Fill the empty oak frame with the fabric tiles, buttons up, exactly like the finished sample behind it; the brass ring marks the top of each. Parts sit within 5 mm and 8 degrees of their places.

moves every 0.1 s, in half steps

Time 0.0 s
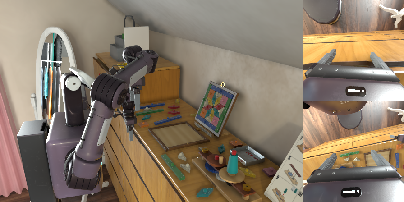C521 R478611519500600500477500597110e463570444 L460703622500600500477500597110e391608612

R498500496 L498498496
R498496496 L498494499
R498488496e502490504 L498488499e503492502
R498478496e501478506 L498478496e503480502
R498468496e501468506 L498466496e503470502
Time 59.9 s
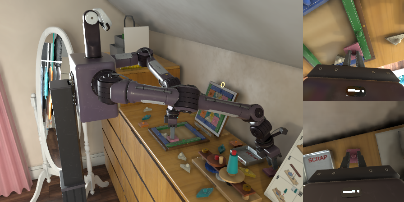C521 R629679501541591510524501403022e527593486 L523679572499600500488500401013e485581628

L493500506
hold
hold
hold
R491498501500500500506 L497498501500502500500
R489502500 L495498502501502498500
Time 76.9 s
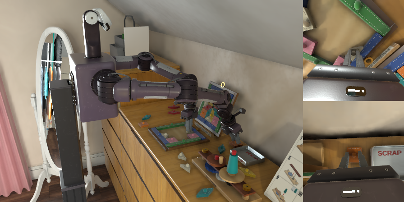C521 R607683565539590518541500409028e529591505 L548683598500600499564501577013e485587629

hold
hold
hold
hold
R494492500 L495490502
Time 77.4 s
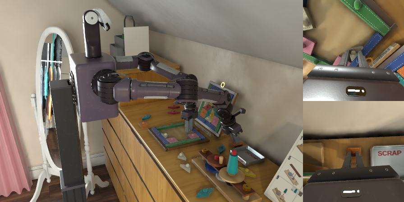C521 R607683565539590518541500409013e529591504 L548683598500600499564501577028e485587629

R492478499 L494478504500502500500
R482462498 L493460512502506501500
R465450496 L492440527504512501500e497460503
R445456493 L492436544503520503500e496446500
R426474492 L490450562504528506500e492452504
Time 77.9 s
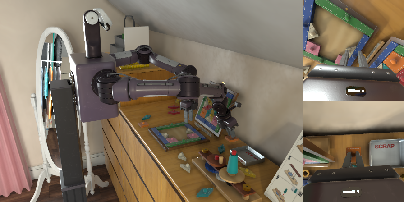C521 R598673563539590518540500409013e529585496 L548670606498600502573500568028e483578632

R410490495 L490470584508536507500
R399498503499498502500 L492488604510542508500
R393500514 L493496617512550507500
R389500523 L492500625515554506500
R395500536 L491498629516556504500
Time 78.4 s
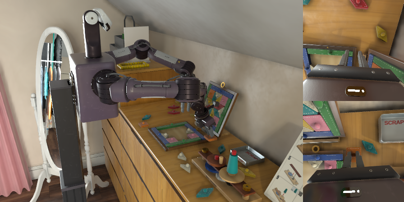C521 R570673565539590518541500409013e527583485 L546667636495599515596500529028e480571637

R404500548e508500537 L491498629516556504500
R412500559500498500500e510498555 L492498627515556501500e482514544
R422498572 L495498628515556499500e471526562
R432498586 L495498628516556497500e465520562
R441500596 L496498626517556495500e458520561
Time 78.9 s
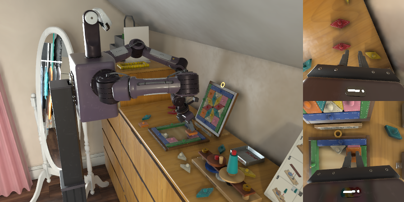C521 R550673582539590518542500409013e529583500 L545667669505596528598500481028e471572651

R453498600500498500500 L497496623515556493500e451526565
R464498598 L497496623515558493500e448526560
R473502584 L498496621514558490500e446522553
R483506570 L500496617514556490500e452522542
R490510550 L500496609512554490500e458528533
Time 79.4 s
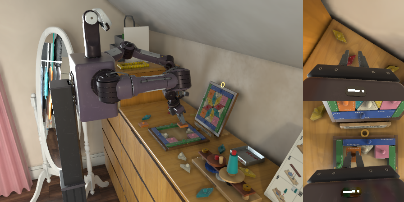C521 R541674609539591518543500410013e525586526 L544667707531590531571500429028e455577668

R495512530 L502498599509550488500e470532523
R499512515 L501508584508542490500e487536512
R499510504500498500500 L501520566505536491500e507546498
L500532547503528492500e518552492
R500500496 L500538530503518492500
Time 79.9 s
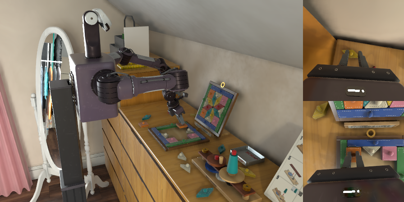C521 R541677613538591518543500410013e523588531 L545673728547585522543500409028e451587671

L496534516502510494500
L497524503
L498508495
L496502492
hold
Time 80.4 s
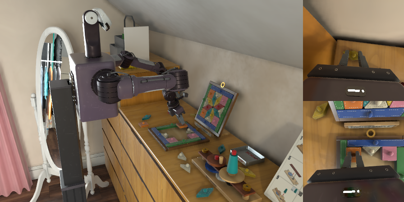C521 R540677612538591518543500410013e523588531 L545678729549585521540500408028e452592670

hold
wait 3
R500500494 L496494492
L497494490
R500498494
hold
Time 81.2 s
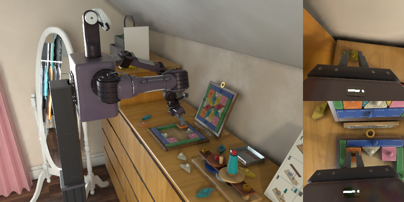C521 R541677612538591518543500410013e523588530 L545678729549585521540500408028e452592670

hold
hold
L496500494
R497500497502502501500 L494504493
R498502495 L492506493501500503500
R500504496 L492506493
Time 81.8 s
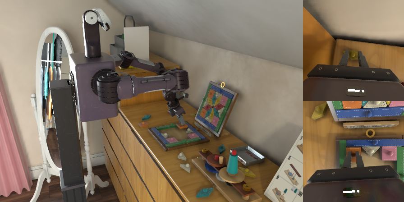C521 R541678612538591519543501410013e523588530 L544679729548585521540500408028e452592670

R499508497 L494506493
R498508499 L495508496
R499506502 L495508496
R501506503 L496508494
R499506502 L498506495
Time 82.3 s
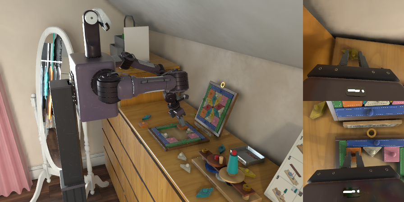C521 R541680613538591519543501410013e523589531 L544682729548585521540501408028e453594670

L498502495
R499502497
L494498493
hold
hold
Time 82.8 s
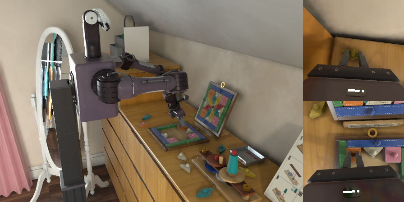C521 R541681613538590518543500410013e522590531 L544683728548585521540501408028e453595669

hold
R499498497500500500515 L498496495500500500471
hold
hold
hold
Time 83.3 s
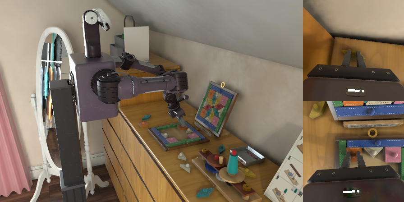C521 R541681613538591518543500410019e522590532 L544683728548585521540500408017e453595669

hold
hold
R498496495 L495494496
R498484493 L494482493
R498470489 L495466485500502500500
R496458475 L493450472500506500500
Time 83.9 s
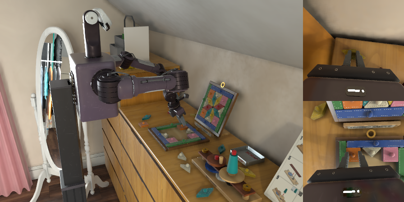C521 R542678612538591518543500410028e523588530 L544680728548585521539500408013e451592671

R496458458 L488448457500508500500
R497474439 L486464439500512500500
R494490423 L487484420500514500500
R497498405499504502500 L485494403500518500500
R496500390499508504500 L481496389500522500500
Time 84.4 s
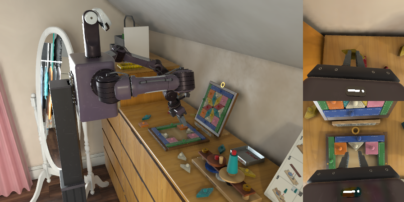C521 R541672595538591518542500409028e528584513 L541672709551585515528501404013e439584677

R493500380497512508500 L480498380500524500500
R491500373496516511500e500492408 L478498375498524499500
R490502371494524515500e491492407 L479496373498524499500e486490503
R490502371494530517500e486494412 L478498375500524500500
R489502372495534519500e479480418 L480498375500526500500
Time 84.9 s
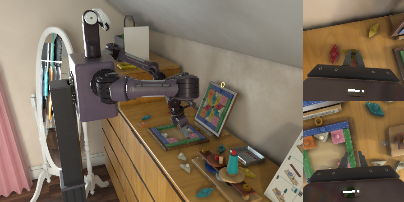C521 R540672564532594510526501404028e527582486 L537672679553585505507501400013e431581679

R489502372495538524500e472480415 L479500373499526502500
R489500374497540525500e463496410 L479498373500524500500
R490500377500538523500e454506406 L479498373500524500500
R490500388501534522500 L478498375498524499500
R490502405501530520500 L476498374498524499500
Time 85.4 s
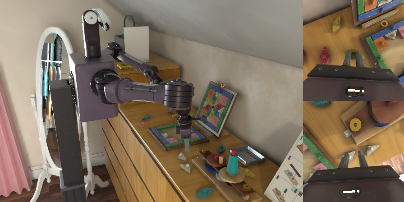C521 R537673527510599500488501401028e515581459 L532672640552585491481501402013e434580678

R492510424501524515500 L475500376500526500500
R493518444502518511500 L477500377500526500500
R494524464502512507500 L479500377500524500500e562494472
R498524478500508504500 L476498380499524502500
R497518490499504502500 L479498390500522500500
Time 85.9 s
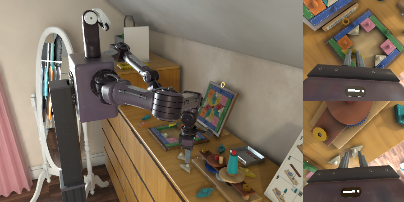C521 R536678512500600500472500404028e508584449 L526672605548585479458501409013e449580672

R496512499 L480500403498520499500
L480506420498516499500
L484510439500512500500
L490512458500508500500
L492514476500506500500
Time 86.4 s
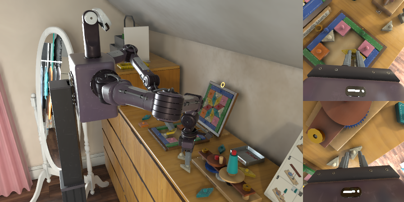C521 R536680512500600500471500404028e508585449 L523674585545585472446501416013e460582664

L495512490
L496508499e507498494
Le503498497
hold
hold
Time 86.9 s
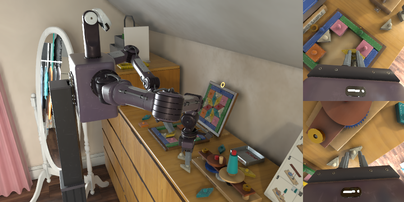C521 R536680512500600500471500404028e508585449 L523677583544585472445501416013e462583663

L497500501
hold
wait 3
R497498503 L496498505
R496498505 L497500508
hold
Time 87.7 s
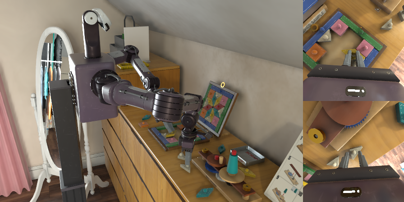C521 R536680512500600500471500404028e508585449 L523677584544585472445501416013e461583664

hold
hold
R496500500
R493504502 L500502500498498499500
R493506502 L502504501
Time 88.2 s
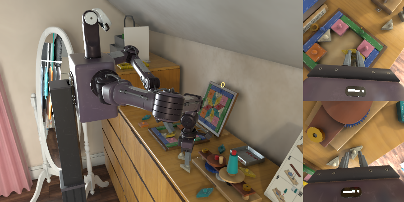C521 R536680513500600500471500404028e508585450 L523677584545585471446500416013e461583664

R495508502 L499504502
R495508502 L497504501
R496508500 L497506501
R497510501 L497504501
R497508501 L496504499
